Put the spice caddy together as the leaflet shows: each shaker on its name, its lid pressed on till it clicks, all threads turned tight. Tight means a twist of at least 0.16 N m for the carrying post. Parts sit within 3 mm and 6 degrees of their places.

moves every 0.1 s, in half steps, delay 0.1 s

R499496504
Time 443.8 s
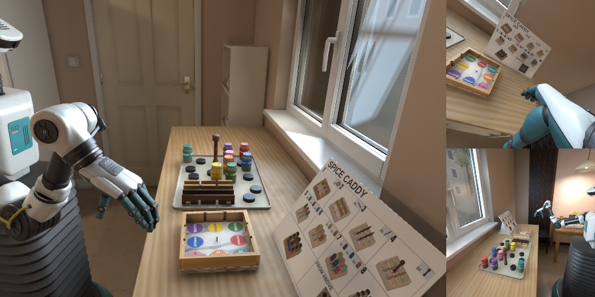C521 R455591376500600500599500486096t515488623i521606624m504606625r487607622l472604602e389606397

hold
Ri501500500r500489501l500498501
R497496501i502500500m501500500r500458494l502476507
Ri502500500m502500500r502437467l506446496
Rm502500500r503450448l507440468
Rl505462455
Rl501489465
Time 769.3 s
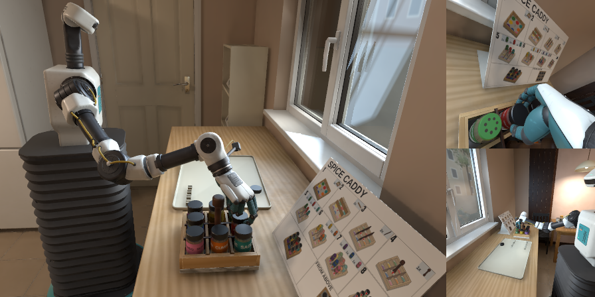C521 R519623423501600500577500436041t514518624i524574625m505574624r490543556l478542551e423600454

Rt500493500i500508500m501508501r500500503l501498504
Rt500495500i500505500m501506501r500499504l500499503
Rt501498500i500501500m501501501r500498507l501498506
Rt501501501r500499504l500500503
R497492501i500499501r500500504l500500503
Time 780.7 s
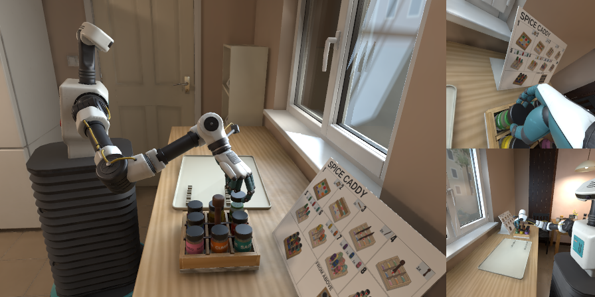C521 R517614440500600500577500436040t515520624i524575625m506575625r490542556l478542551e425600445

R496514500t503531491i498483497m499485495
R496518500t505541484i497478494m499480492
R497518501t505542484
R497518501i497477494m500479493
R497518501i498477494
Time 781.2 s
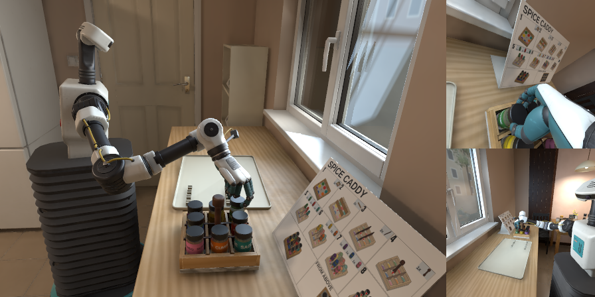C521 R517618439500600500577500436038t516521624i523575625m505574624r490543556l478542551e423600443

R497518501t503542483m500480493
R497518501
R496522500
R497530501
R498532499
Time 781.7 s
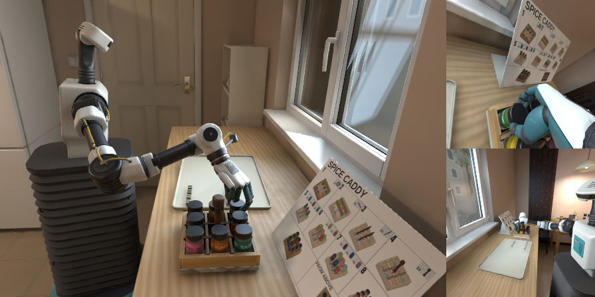C521 R517621439501600499577499436038t517521624i524574625m505573624r490543556l478542551e421600442

R498534499
R498530499
R498530499
hold
hold
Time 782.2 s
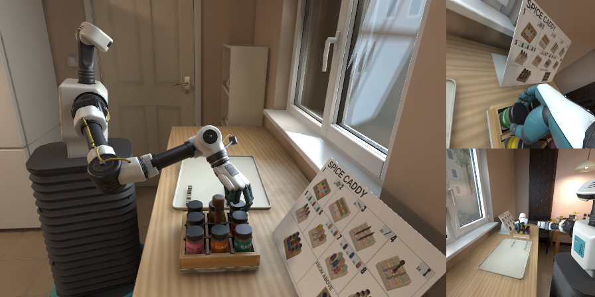C521 R517623439502600499577498436038t516521624i525574625m505573624r490543556l478542551e421600442

R497518501
R497512501t503533489i497484496m500486496
R499506502t501512498i499494499m500495499
R497502503t500499500i500501500m500501500
Rt500497500i500503500m500503500
Rt500496499i500505500m500505500
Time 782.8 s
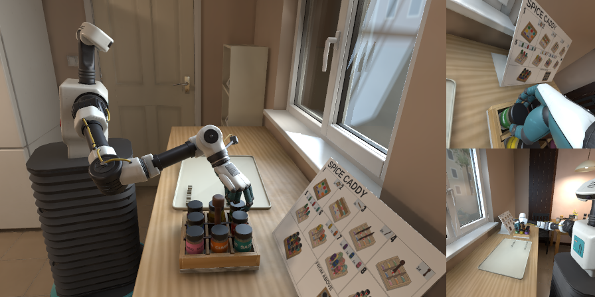C521 R517623439500600500577500436040t516519624i525574625m505573624r490543556l478542551e421600442

Rt499493500i499508500m501509501r500499502l500499501
Rt499495500i499505500m501505501r500498506l501498505
Rt499498500i499501500m501501501r500498506
Rr500499503l500499503
R497492501t500501500r500500502l500500502
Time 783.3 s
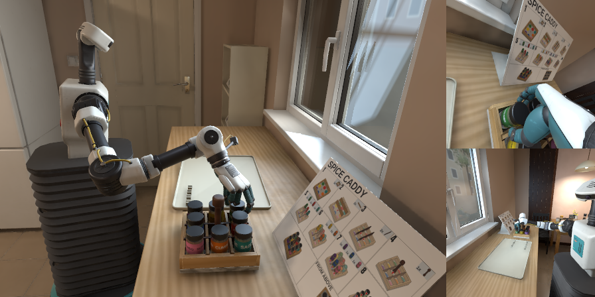C521 R517624439500600500577500436054t515512624i524582625m506581625r490541562l479540556e421600442

R497470501r500500502
R499446502l500500502
R507424503r500500502l500500502
R515416506r500500502
R522410510t500490500i500510500m500511500
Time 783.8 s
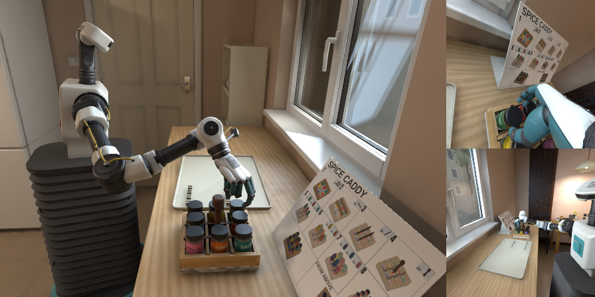C521 R518615439500600500577500436052t515513624i524581625m506580625r490541564l478539558e425601445

R527410512t500484500i500516500m500517500
R529410515
R525422514
R517438511498500499500
R509464505
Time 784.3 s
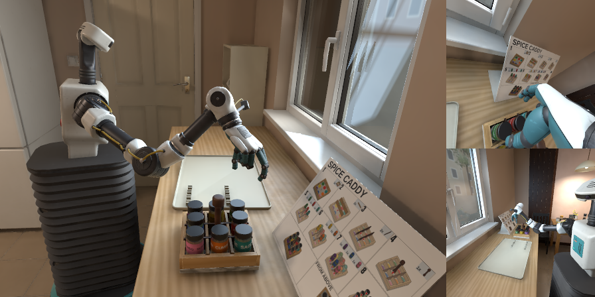C521 R525593442500600501577501436083t515498624i524596625m506596625r490540566l478539559e448599467

R501484503
hold
hold
hold
hold
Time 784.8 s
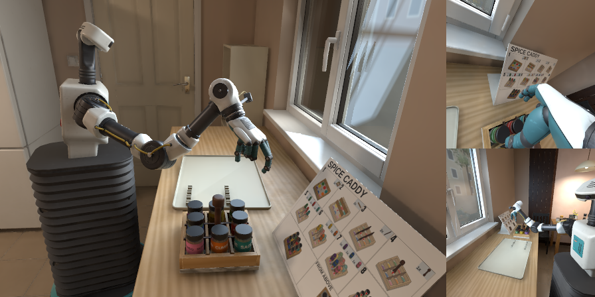C521 R526588442500600500577500436085t515497624i524596625m506597625r490541566l478539559e451595471

hold
hold
hold
hold
hold
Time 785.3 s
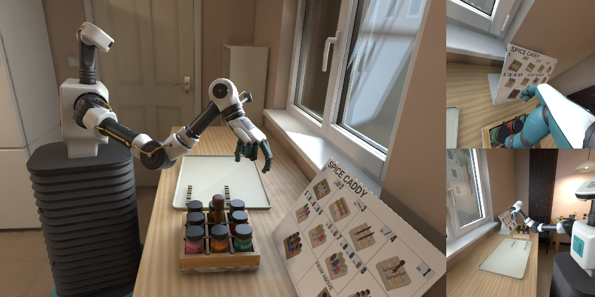C521 R527589443500600500577500436085t515497624i524596625m506597625r490541566l478539559e451596471

hold
hold
hold
hold
hold
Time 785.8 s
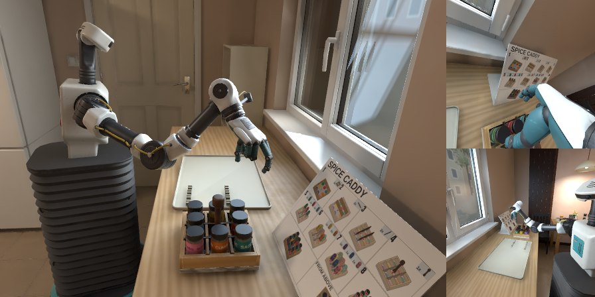C521 R527589443500600500577500436085t515497624i524596625m506597625r490541566l478539559e451596471

done
